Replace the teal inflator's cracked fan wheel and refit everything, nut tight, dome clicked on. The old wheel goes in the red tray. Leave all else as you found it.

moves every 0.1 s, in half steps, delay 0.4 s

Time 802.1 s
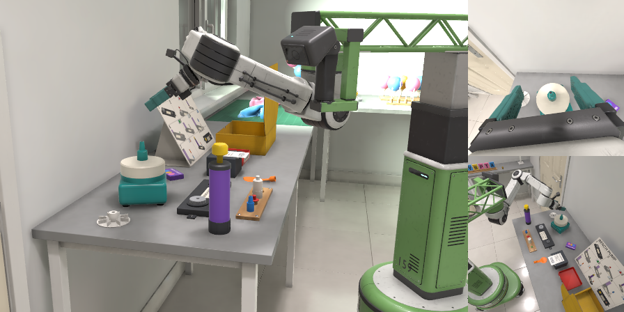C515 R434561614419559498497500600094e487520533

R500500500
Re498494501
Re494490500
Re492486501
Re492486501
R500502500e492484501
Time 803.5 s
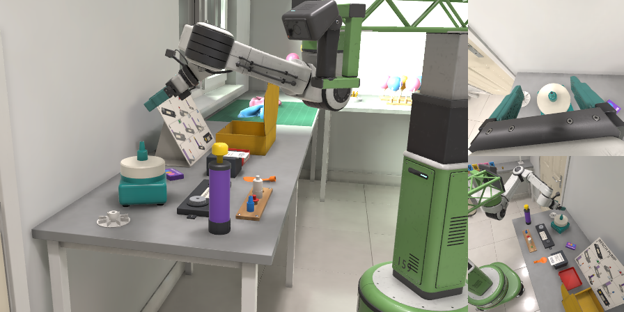C515 R434561613419559498497500600094e484514533

Re496492501
R500498500
hold
R500498500
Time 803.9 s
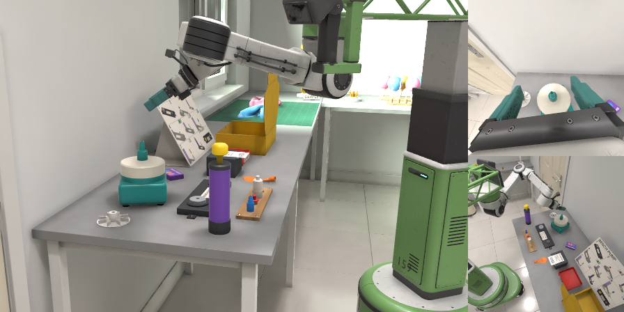C515 R434561613419559498497500600094e482510533

hold
hold
hold
R499502503500502500500
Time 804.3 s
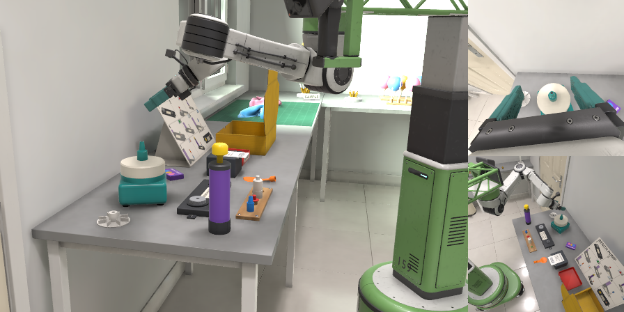C515 R434561613419559498497500600094e482509534

R492514507500506500500e500494500
R483532511499512498500e501488502
R477548513499518496500e503486501
R474560511501522496500e504486501
R475564507501524496500e506484498
R478564499500522494500e506484498
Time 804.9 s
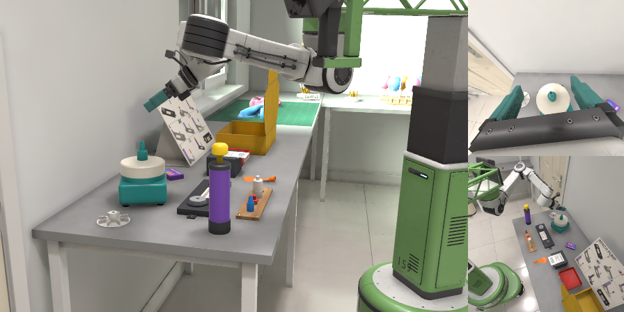C515 R434562614419559499499500600094e482509534

R483556495500520494500e506486498
R489544493500516494500e506488498
R495526493499510496500e504492499
R499512496e501498497
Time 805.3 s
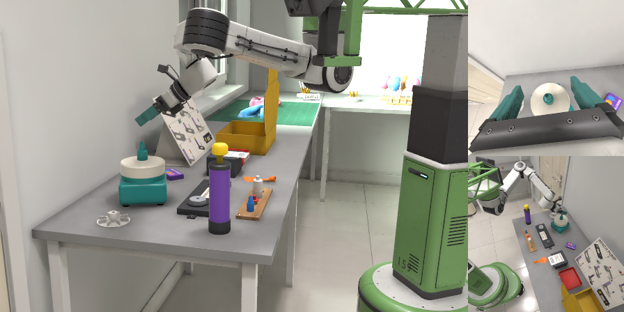C515 R429573616421561509512500599094e482506534

R500502500500502500500e500498500
hold
hold
R501520502500500500464
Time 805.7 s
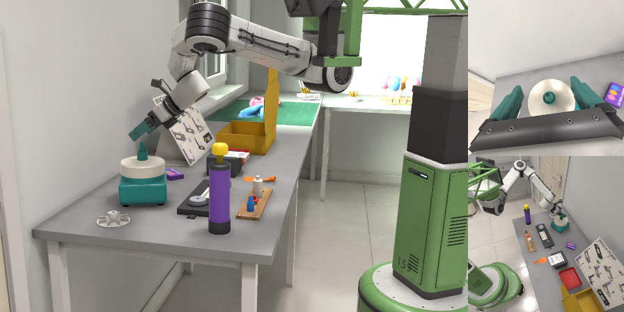C515 R426584615426564519525500597094e483503534

R501544502
R500558500
R500558500
R500548500
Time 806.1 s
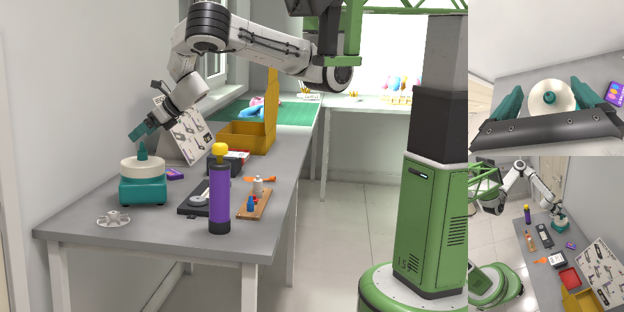C515 R425585615426564520526500596094e483503534

R502532499
R502516499
hold
hold
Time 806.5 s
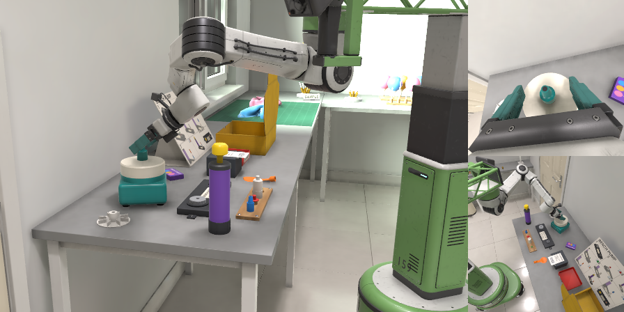C515 R425596615426564520527500596084e480513534

R500498500502500499460
R500498500502500499460
R500498500500500500460
hold
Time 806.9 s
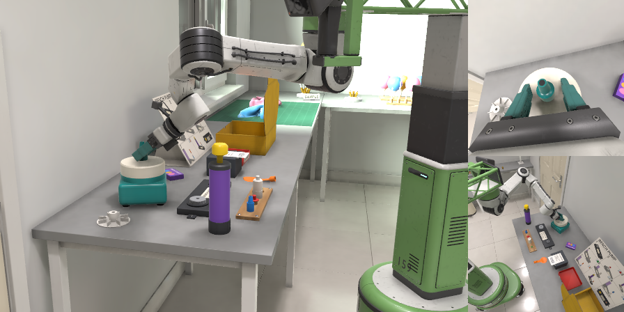C515 R426601615426564520526500596058e479517534

R500500500500500500460
R500500500500500500460
R500500500500500500463
hold
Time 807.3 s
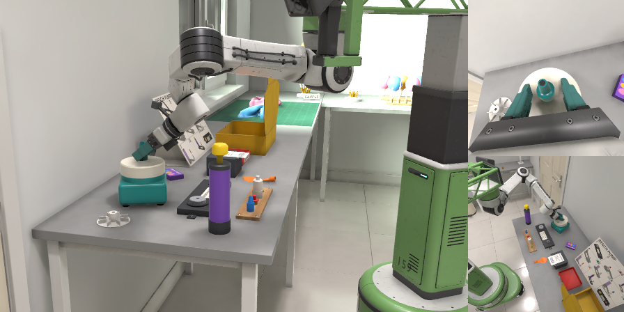C515 R426600615426564521526499596055e479517534

hold
hold
hold
hold
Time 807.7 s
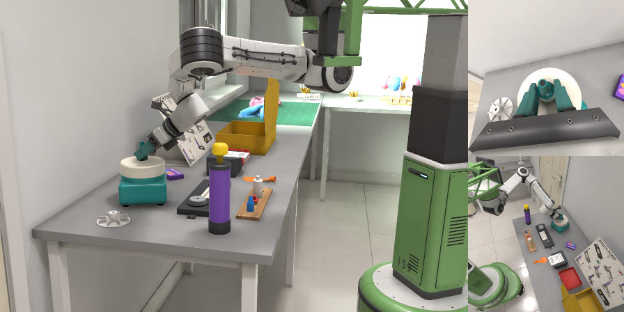C515 R425600615426564520526500596032e479517534

R501494502
R500488500
R501482502
R502484499
R500492500
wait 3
R500476500
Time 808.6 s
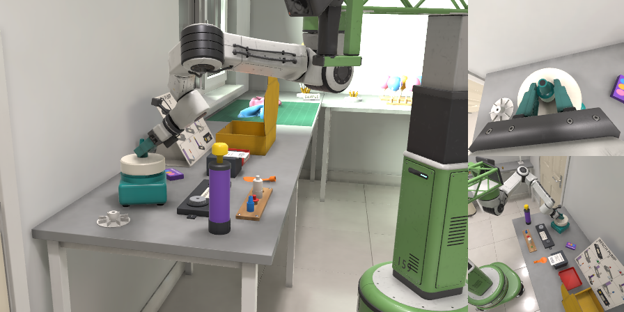C515 R426598615426564521527500596032e480515534

R499456503500498500500
R496454518500494500500
R487462541500492500500
R478476568500488500500
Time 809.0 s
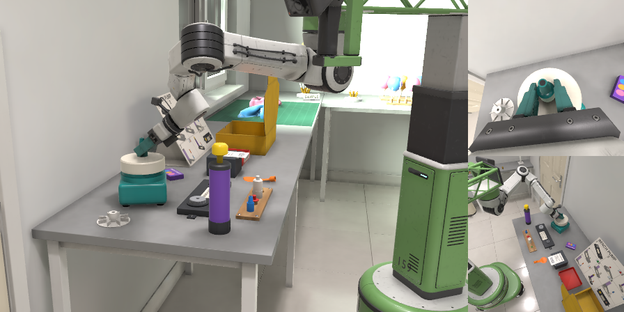C515 R425598615426564521527500596032e480515534

R471490589500486500500e458510601
R471504600500486500500
R471512600500486500500
R471526596500486500500
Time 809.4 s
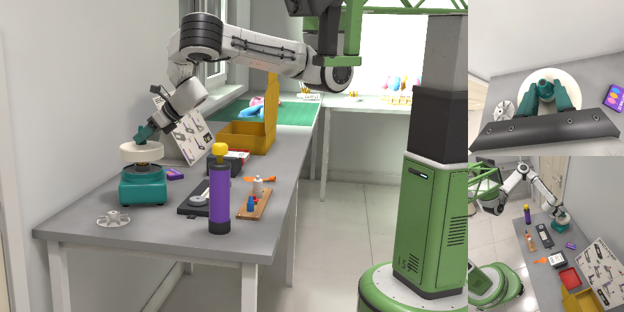C515 R424589619426564518523499597032e479509538

R472540591500488500500
R477560577500490500500
R482578562501490502500
R488594538e499566562
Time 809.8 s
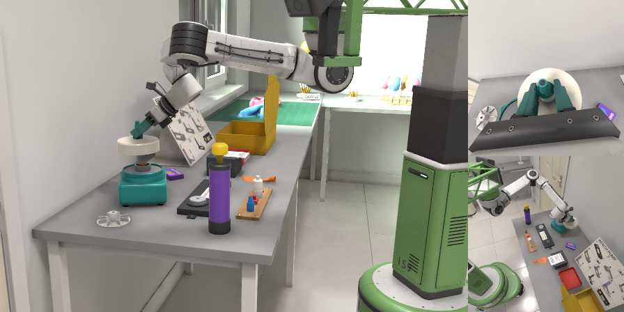C515 R417590642424565509511499599032e471514560

R494598519
R499584504500500500500
R502566499
R499540498
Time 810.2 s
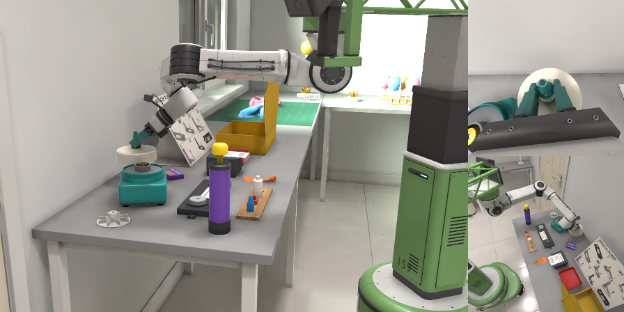C515 R412604658424565503503500600032e467527581

R499524498
R502512499
hold
hold
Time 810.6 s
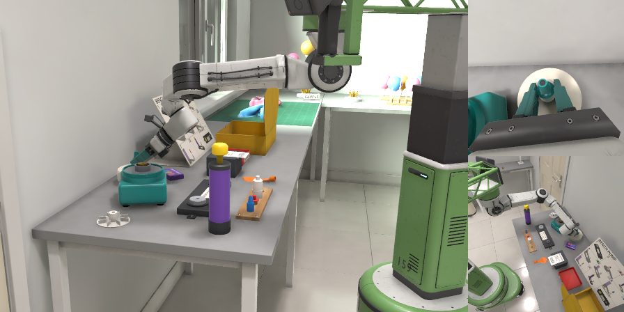C515 R412621659424565502503500600032e468539587

R500500500500500500518
hold
hold
hold
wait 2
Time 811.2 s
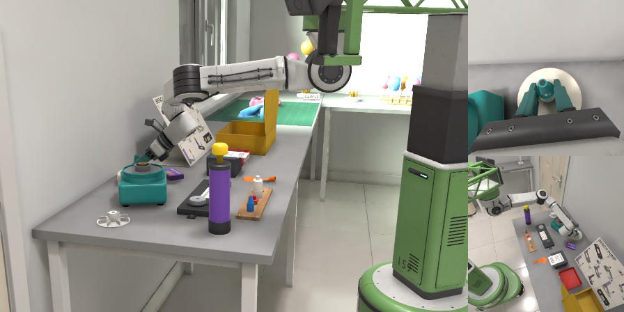C515 R412623659423564502503500600032e468541588

hold
hold
hold
hold
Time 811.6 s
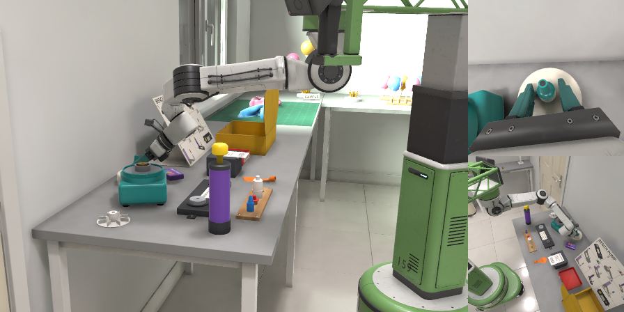C515 R412623659423564502503500600047e468541588

R500478500
R502454499500500500522
R502436495499504498500e494452477
R505428485499508498500e493440464
R513428459499510496500
R521438435499512496500
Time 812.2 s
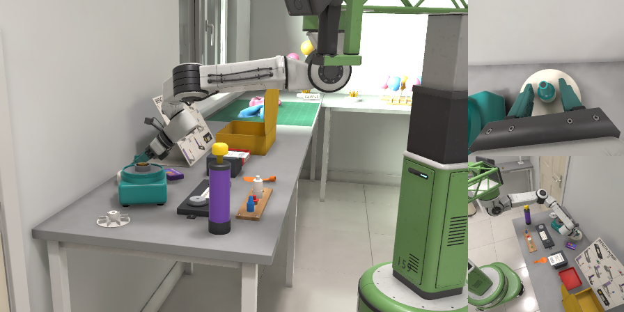C515 R411620659423564502503500600050e468540587

R525458416501514496500
R529472411501514496500
R530484406499512496500e522458403
R530492406499512496500
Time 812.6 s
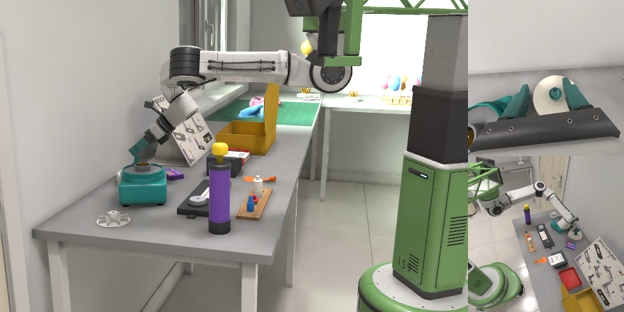C515 R413607655425565506508500600064e467529579

R530498406499512496500
R528500413501510496500
R521504435501508497500
R513506455499506498500
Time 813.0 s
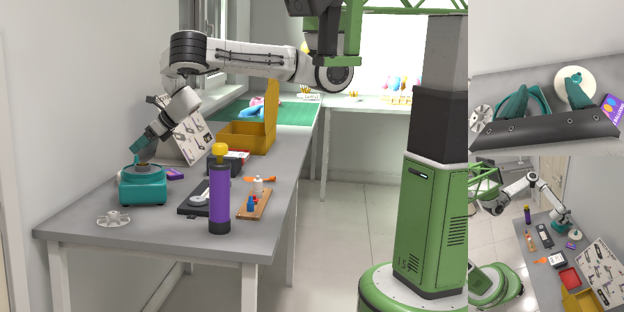C515 R420600634428568514519500598072e470519557

R508506476
hold
hold
hold
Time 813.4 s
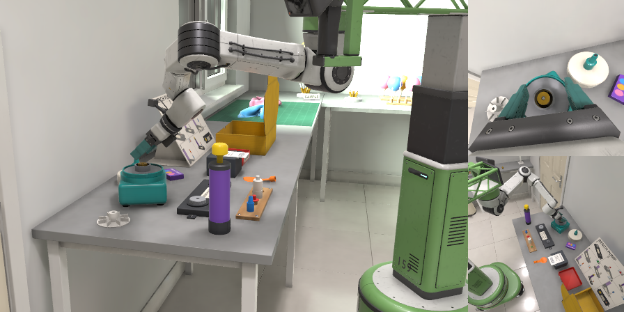C515 R425600618430569519525499597072e478514539

hold
R500518500
R501536497
R501538497
R500528500
R501516502
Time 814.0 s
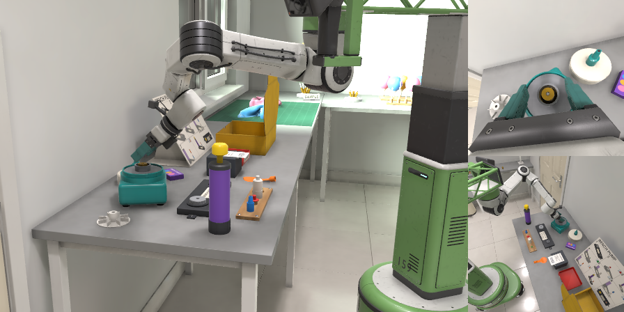C515 R426601615431570519526500596072e479513536

hold
hold
R500500500500500500460
R500500500500500500460
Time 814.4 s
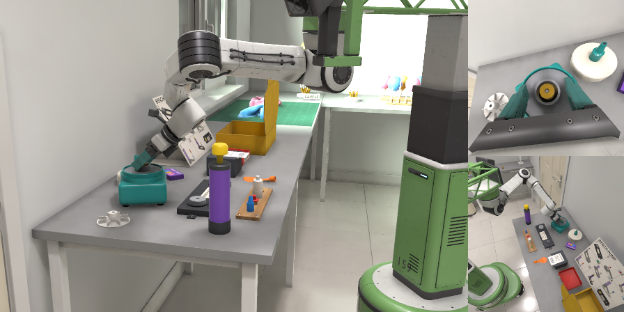C515 R426608615431570519526500596072e478519536

R500500500500500500460
hold
R502498499500500500460
R502498499500500500460
R500498500500500500460
R500500500500500500490
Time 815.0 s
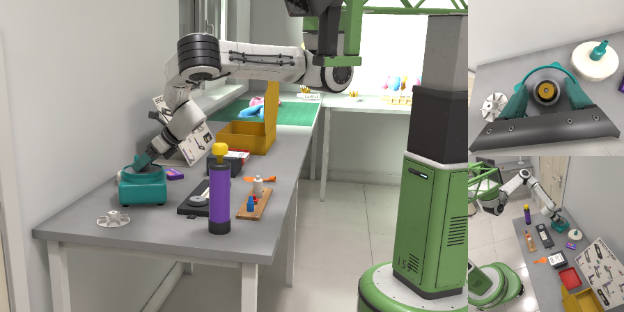C515 R426609615431570519526500596069e478520536

R500500500500500500490
R500500500500500500490
hold
hold
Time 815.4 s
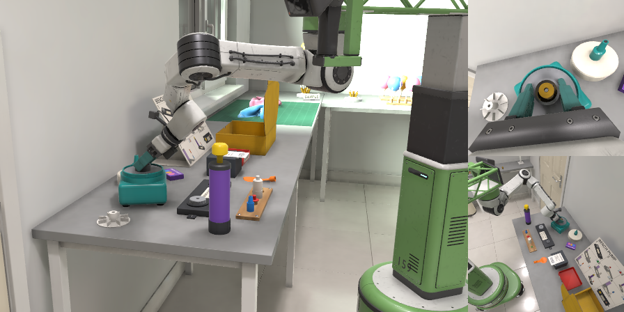C515 R426609615431570519526500596049e478520536

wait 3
R500476500
R499452498
R490446491500498500500
R477456477500496500500
R455470453500492500500e517464483
R435484432500490500500e518476479
